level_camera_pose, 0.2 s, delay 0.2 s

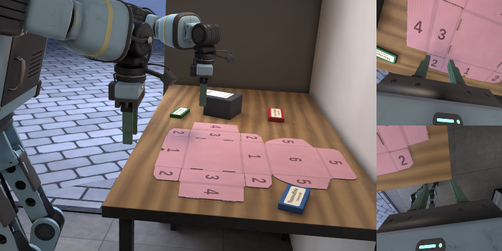R -112 326 898, -1 100 0, -4 0 -100, 53. L 63 362 1340, 0 100 1, -3 1 -100, 44. Base. Camera 480, 2 32 95, 100 -5 0
R472582474499600500496500400053 L516590585500600501497501400044 B500500500

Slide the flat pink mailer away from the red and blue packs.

R489592488500600500496500400025 L516600585500600501497501400011
